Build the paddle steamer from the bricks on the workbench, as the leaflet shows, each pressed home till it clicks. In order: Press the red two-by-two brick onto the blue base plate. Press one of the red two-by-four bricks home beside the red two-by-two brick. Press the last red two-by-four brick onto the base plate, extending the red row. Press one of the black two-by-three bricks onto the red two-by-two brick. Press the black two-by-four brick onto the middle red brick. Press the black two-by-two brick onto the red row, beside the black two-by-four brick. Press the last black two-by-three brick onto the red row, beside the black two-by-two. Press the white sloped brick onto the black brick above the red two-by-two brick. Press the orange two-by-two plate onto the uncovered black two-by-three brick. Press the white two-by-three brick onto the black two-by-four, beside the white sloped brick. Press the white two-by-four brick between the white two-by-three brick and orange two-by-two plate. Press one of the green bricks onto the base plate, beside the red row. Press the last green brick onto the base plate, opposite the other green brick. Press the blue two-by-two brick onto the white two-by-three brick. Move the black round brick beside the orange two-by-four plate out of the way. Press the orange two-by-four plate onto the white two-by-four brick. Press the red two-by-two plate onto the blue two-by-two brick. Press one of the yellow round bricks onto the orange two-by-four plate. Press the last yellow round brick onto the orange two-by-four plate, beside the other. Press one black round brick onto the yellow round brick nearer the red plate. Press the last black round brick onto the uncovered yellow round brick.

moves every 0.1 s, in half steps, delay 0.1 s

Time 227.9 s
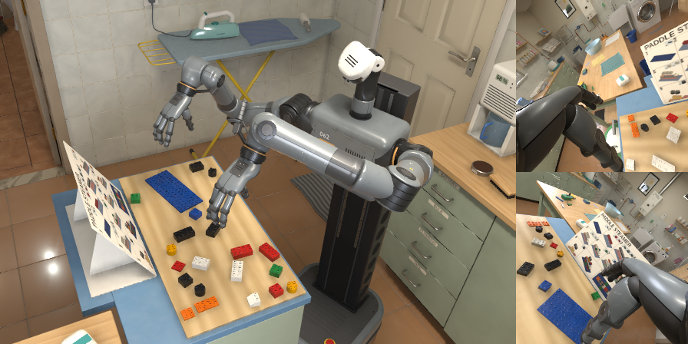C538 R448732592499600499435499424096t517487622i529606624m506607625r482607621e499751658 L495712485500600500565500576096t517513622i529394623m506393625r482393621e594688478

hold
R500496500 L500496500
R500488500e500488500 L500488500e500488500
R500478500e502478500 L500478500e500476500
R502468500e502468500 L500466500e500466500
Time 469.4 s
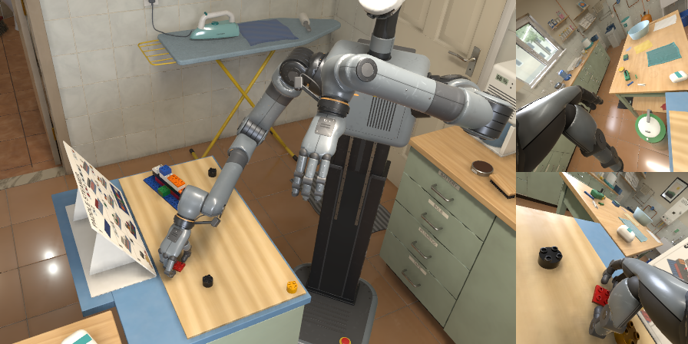C538 R454795506500600500444500417027t517517608i527576608m506544575r487540566e510734604 L538662456500600500534500594096t517513622i529394623m506393625r482393621e633638483

hold
R498500502t500503500i500498500
R498498502t500505500i499495500
hold
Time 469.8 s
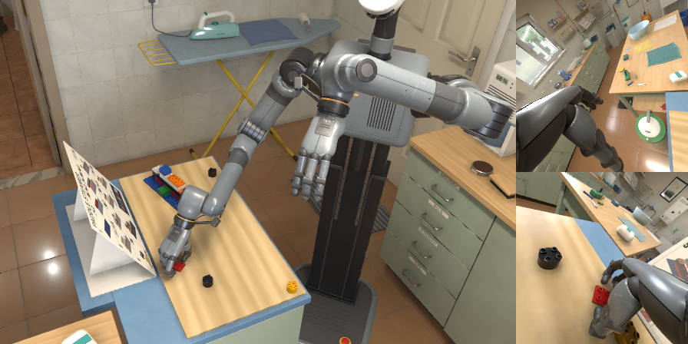C538 R454795506500600499444499417026t517518607i527575609m506544575r487540566e510734604 L538663455500600500534500594096t517513622i529394623m506393625r482393621e633638483

R500498500t500504500i499495500
Ri499495500
Rt500502500
Rt500502500i500495500
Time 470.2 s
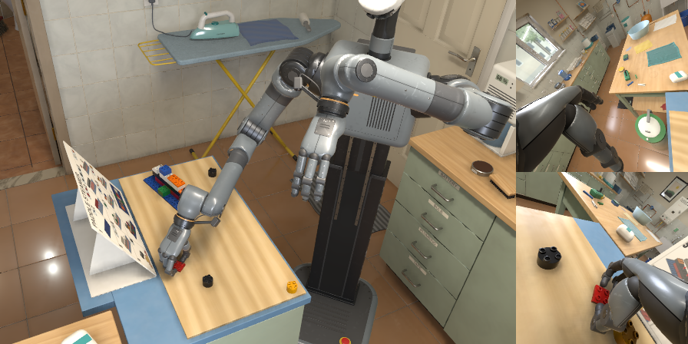C538 R454795506500600500443500418017t517522608i526568609m506544575r487540566e510734604 L538663455500600500534500594096t517513622i529394623m506393625r482393621e633638483

Rt500503500i500500501
Rt500502499i500497499
Rm500500498r500500499
Rt501504499i500495498r500500498
Rm500500498
hold
Rm500500499r500500499
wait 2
R500496498
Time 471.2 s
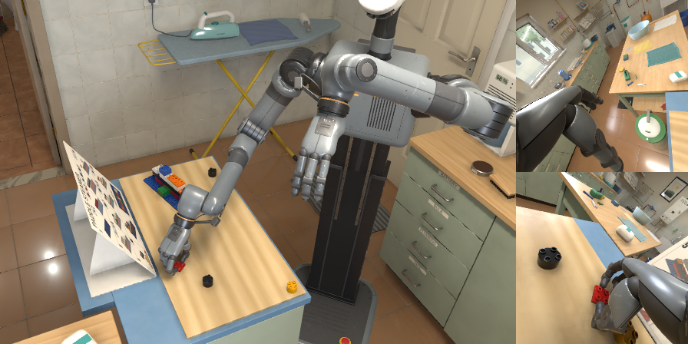C538 R454795506500600500444500417014t517525608i526566609m506544572r487540564e510734604 L538663456500600500534500594096t517513622i529394623m506393625r482393621e633638483

R500488500
R497472507
R496458517500502500500i499494498m500500499r500501499
R493446534500504500500t500505498i499493497
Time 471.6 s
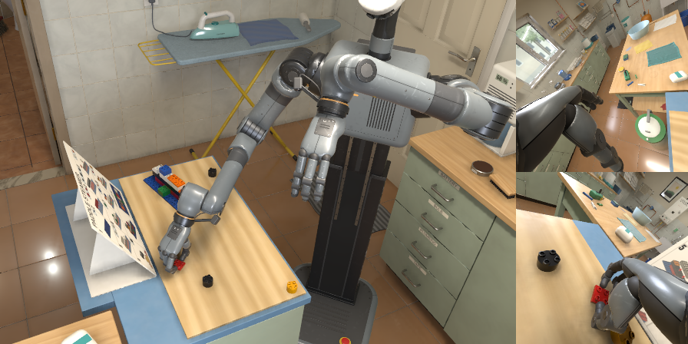C538 R454792506500600500443500418014t517525608i526566609m506544572r487540564e509734605 L538663455500600500534500594096t517513622i529394623m506393625r482393621e633638483

R489438552500506500500
R485432569500508500500t500507498i499492497m500500499r500500499
R481434580500510498500
R478444587500512498500t501508497i499491496m500500498r500500499
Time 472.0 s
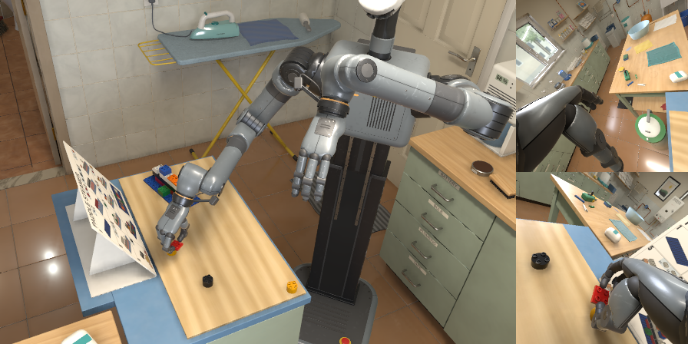C538 R452779517499600499440499420014t517525608i526566609m506544571r487541563e509731615 L538663455500600500534500594096t517513622i529394623m506393625r482393621e633638483

R479456591502512498500
R479472591502512500500t502509496i499490495r500500499
R479484589500510500500
R479494589500510498500t502511496i499488495m500500499r500500499
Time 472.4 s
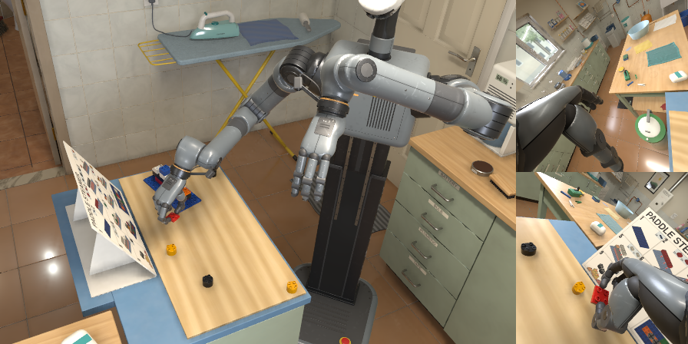C538 R447769536500600499433499425014t517524608i526566609m506544569r487541562e512726629 L538663455500600500534500594096t517513622i529394623m506393625r482393621e633638483

R479498589502512498500
R479502591502512500500t501512495i499487494m500500499r500501499
R481502590500512500500
R481500588500512500500t502513494i499486493m500500499r500501498
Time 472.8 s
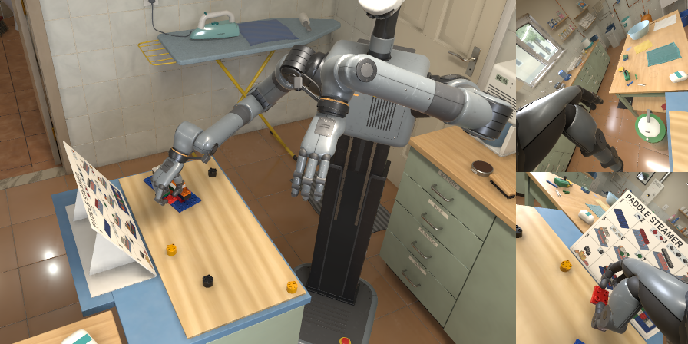C538 R443768555500600499427500431014t517524609i526566610m506544568r487541561e518721640 L538663455500600500534500594096t517513622i529394623m506393625r482393621e633638483

R479500589500510500500
R479502591500510500500t502515494i499485492m500500498
R479502589500512500500
R480500586502512500500
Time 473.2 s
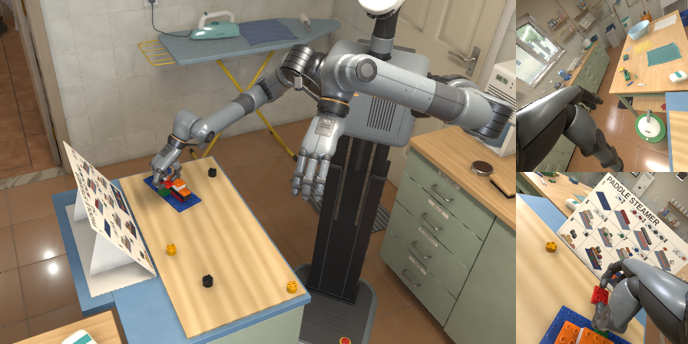C538 R438768574500600499422499437014t517525608i526566610m506544567r487542559e525716649 L538663455500600500534500594096t517513622i529394623m506393625r482393621e633638483

R482500584502510498500t503516493i499484491r500500499
R484500575500510498500
R485500563500508500500t503518492i499483490m500501499
R488500550500506500500
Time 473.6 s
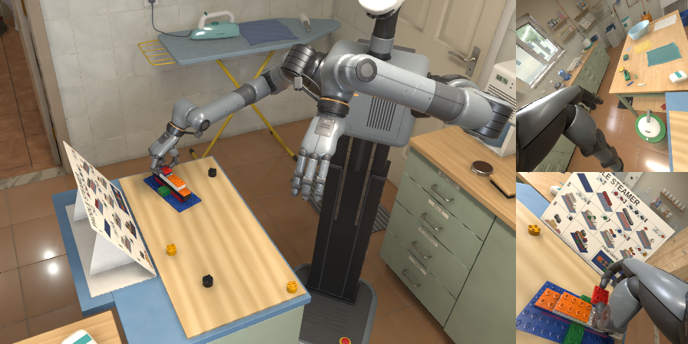C538 R435768590501600499418500443014t517525609i526566610m506544566r487542558e529711654 L538663455500600500534500594096t517513622i529394623m506393625r482393621e633638483

R492502537500504500500t503519492i499482490r500500499
R497504521
R498508511500502500500t503520491i498481489m500500499r500501499
R499508504
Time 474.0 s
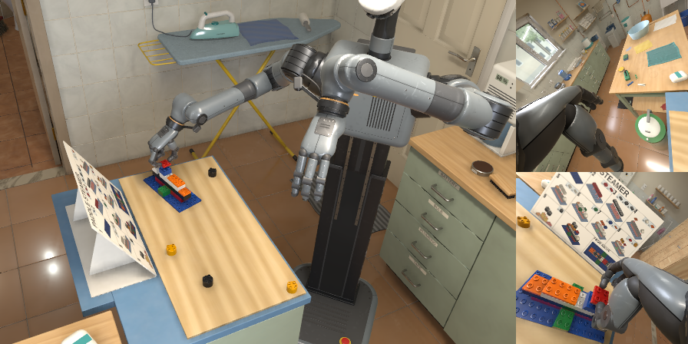C538 R432769600501600498416500446014t517525609i526565610m506545565r487542557e531709656 L538663455500600500534500594096t517513622i529394623m506393625r482393621e633638483

R500508500
hold
hold
R500500500
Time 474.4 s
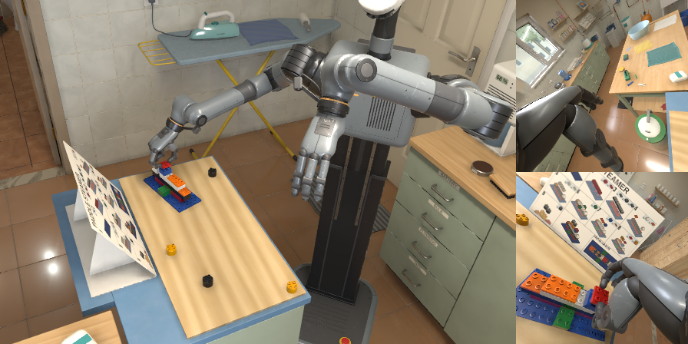C538 R432770601501600498415500447014t516525609i526565610m506545564r486543557e531709655 L538663455500600500534500594096t517513622i529394623m506393625r482393621e633638483

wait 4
R502502500504500499500
R502504498505500497500
R502506498505500497500
R502504498505502497500
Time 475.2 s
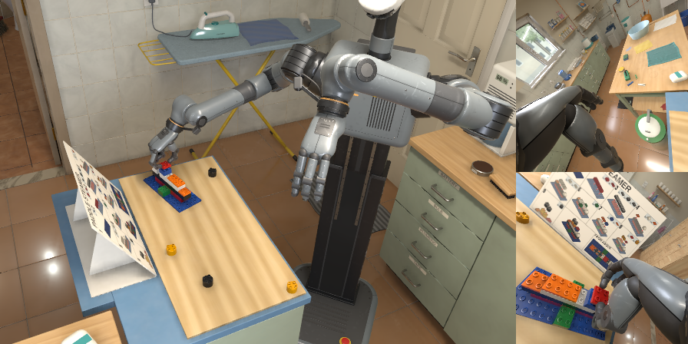C538 R432771601502600500415502447014t516525609i526565610m506545564r486543557e530709655 L538663455500600500534500594096t517513622i529394623m506393625r482393621e633638483

R502504498
R500504500
R500504500
R498504500
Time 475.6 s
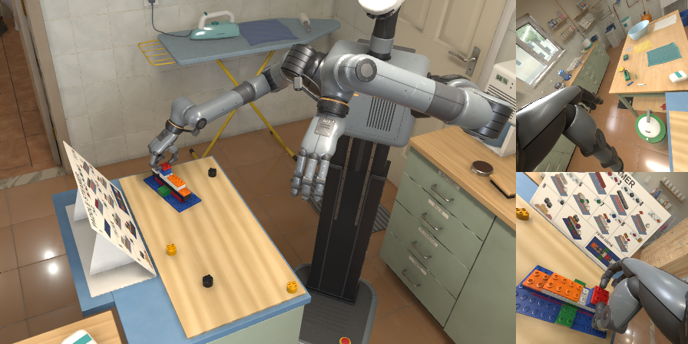C538 R432772601503600503415504448014t516525609i526565610m506545564r486543557e529710655 L538663455500600500534500594096t517513622i529394623m506393625r482393621e633638483

R500506500
R500508500
R500514500
R500520500
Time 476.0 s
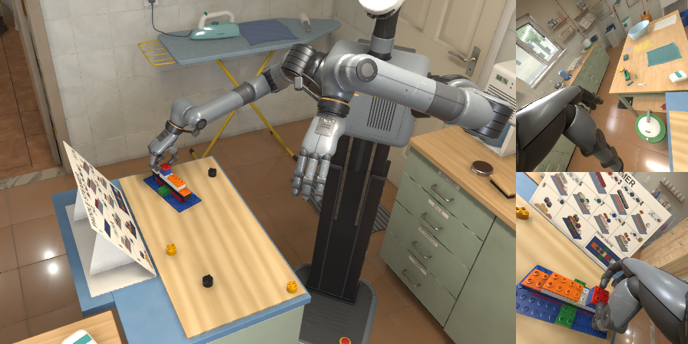C538 R432772600503600503415504448014t516525609i526565609m506545564r486543557e529710654 L538662455500600500534500594096t517513622i529394623m506393625r482393621e633638483

R500526500
R500526500
R500526500
hold
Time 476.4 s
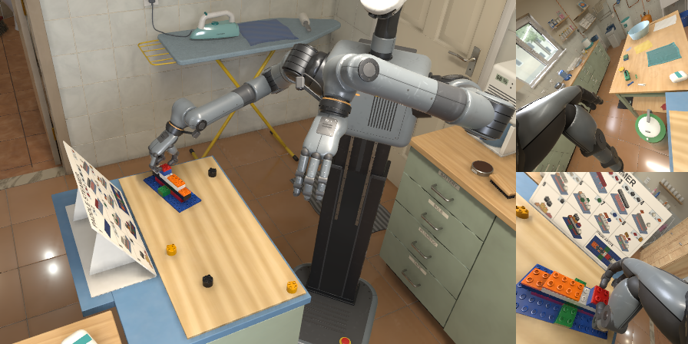C538 R432773601502600502415503448015t516524608i526566609m506545564r486543557e529711654 L539662456500600500535500594096t517513622i529394623m506393625r482393621e633638483

hold
R500520500t502510497i499490496
R500514500t500501500i500499500
R500508500t500499500i500501500
R500504500t500498500i500502500
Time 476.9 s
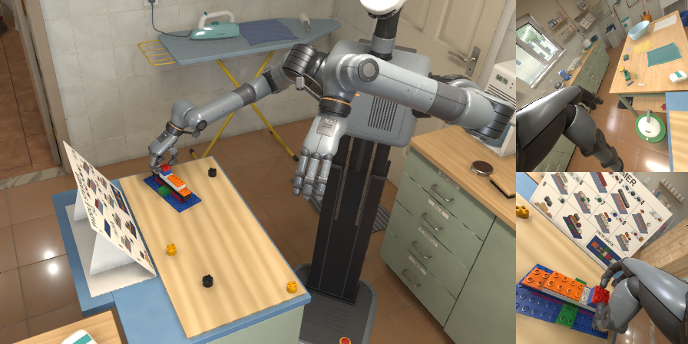C538 R432773600503600502415504448015t516525608i526566609m506545564r486543557e529711654 L539663456500600500534500594096t517513622i529394623m506393625r482393621e633638483

R500500500t500497500i500503500
R500494500t500496500i500503500
R500488500t501491501i501508500m500499504r500499504
R500480502t501494500m500499507r500499505
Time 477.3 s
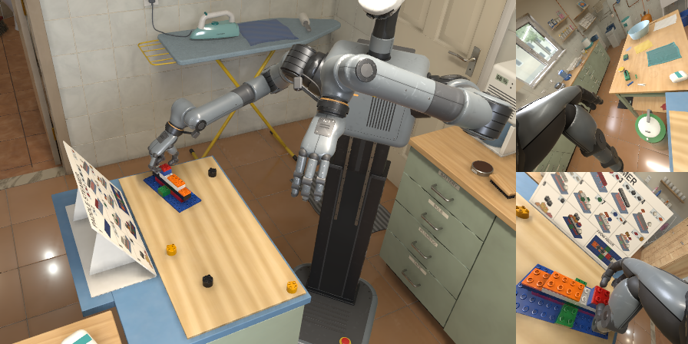C538 R432773600504600503415504448019t516522607i526569609m506545564r486543557e529711654 L538663455500600500534500594096t517513622i529394623m506393625r482393621e633638483

R500470502t501497500m500499508r500499505
R500462500m500500506r500499505
R500466500m500500504r500499504
R500478500r500499504
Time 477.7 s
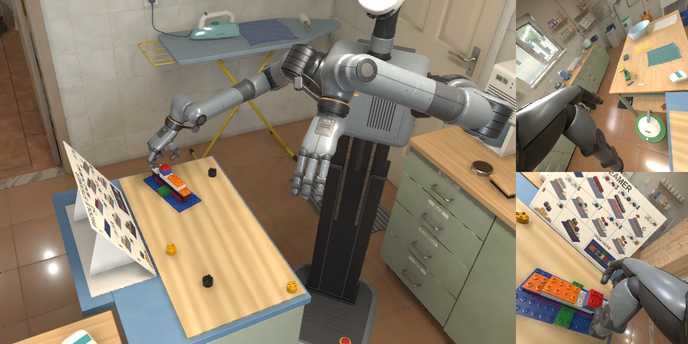C538 R432767600503600503415504448027t517516608i527576609m506544572r487542563e529708656 L538662455500600500534500594096t517513622i529394623m506393625r482393621e633638483

R500488500
Rm500500501
hold
hold
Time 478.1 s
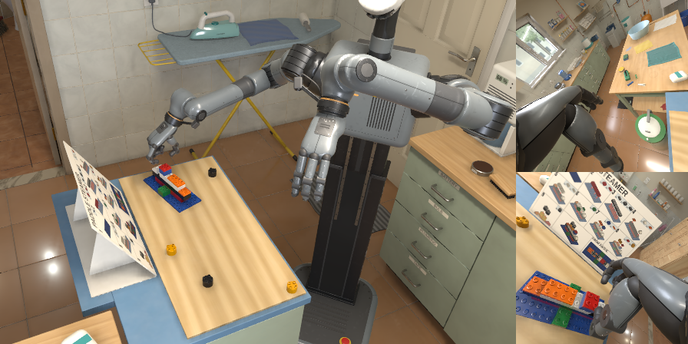C538 R432764600503600503415504448027t517516608i527576609m506544575r487541567e529707657 L538663455500600500534500594096t517513622i529394623m506393625r482393621e633638483

Rt501500501i500501502m500500501
Rt500496507i500507509m500501511
Rt500486514i501519515m500511531
Rt500476513i502524512m500539545
Rt500476507i502518505m500560537
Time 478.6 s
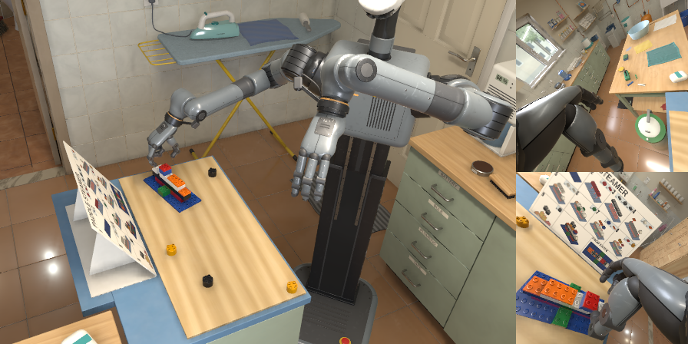C538 R432764601503600503415504448045t517508618i528590622m506548597r487541567e529707657 L538663455500600500534500594096t517513622i529394623m506393625r482393621e633638483

Rm500545518
Ri500505499m500526502
Rm500511499
Rt500499500
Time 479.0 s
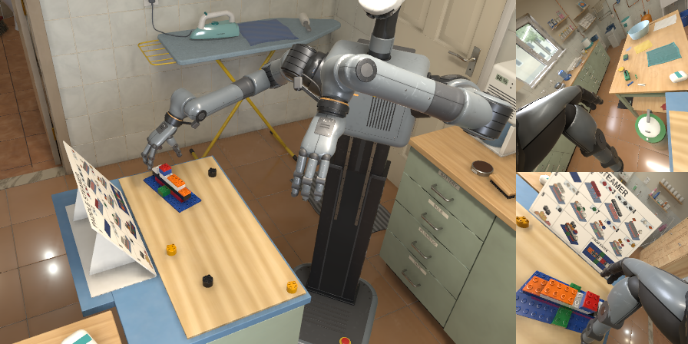C538 R432764601503600503415504448096t517488622i529605624m506601624r487541567e529707657 L538663455500600500534500594096t517513622i529394623m506393625r482393621e633638483

Rt500507501i499494501m500496500
R507500492500498500500t500511501i499489501m500488500
R517500484500494500500t500514501i499489500m500487500
R532500468500490500500i499488500m500488500
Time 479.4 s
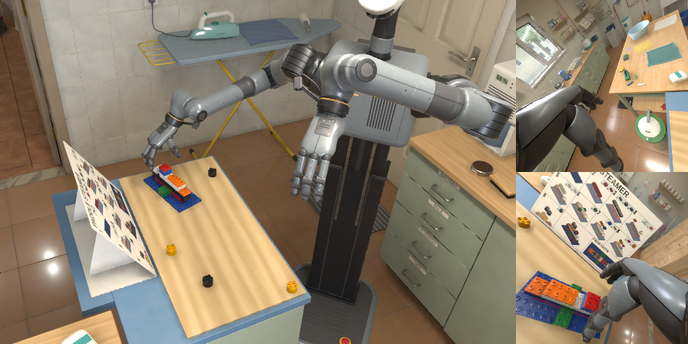C538 R433764599503600503416504447087t516494623i528597625m506597624r487541567e529707657 L538663455500600500534500594096t517513622i529394623m506393625r482393621e633638483

R546498451500484500500i499487500m500488500
R562498437498480500500t500502499i499488500m500489500
R570498429498478500500t500502498i499495500m500495500
R573498424498476500500t500508499i500497500m500497500
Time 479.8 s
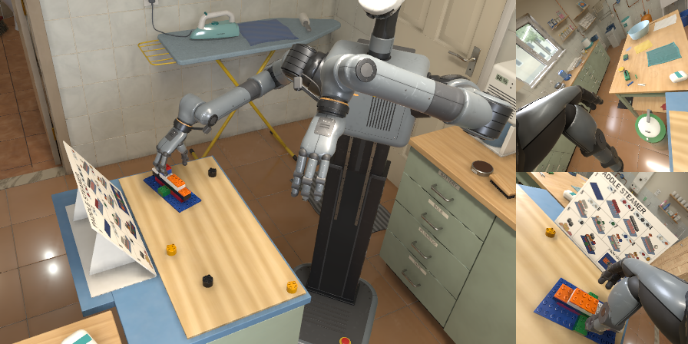C538 R444764588503600503423504437063t517503624i527583624m506583624r487541567e532708657 L538663455500600500534500594096t517513622i529394623m506393625r482393621e633638483

R573498422500476500500t500503500i500498500m500498500
R573500422500476500500t501512500i499492500m500492499r500500498
R571500423498476500500t500503500i500499500m500499500r500499500
R571500425498476498500t500508500i500498500m500498500
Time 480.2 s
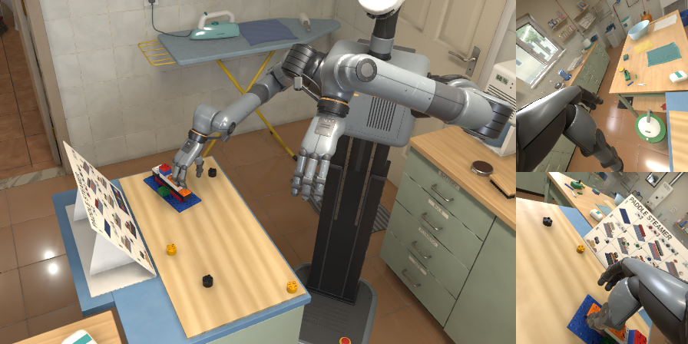C538 R460764572501600503435503424050t517512624i526578625m506578624r487541566e534709656 L538663455500600500534500594096t517513622i529394623m506393625r482393621e633638483

R573498424498476498500t499499500i500504500m500504501r500500501
R573498424498476500500t500499500
R573498424498478500500
R571498425498478500500
